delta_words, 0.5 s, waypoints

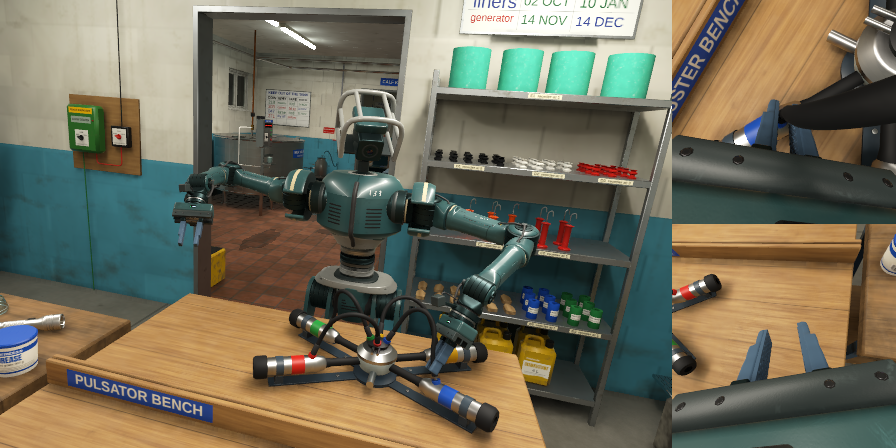R -398 372 1171, 7 70 -71, -99 0 -10, 32. L 267 533 866, -49 82 -31, -12 29 95, 13. Base. Camera 633, 2 24 97, 100 -8 0

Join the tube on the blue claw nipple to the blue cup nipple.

R right 1 near 2 tipaway 0 L right 6 down 21 near 5 tipaway 1 ccw 1 tipright 1 close 13 B500500500
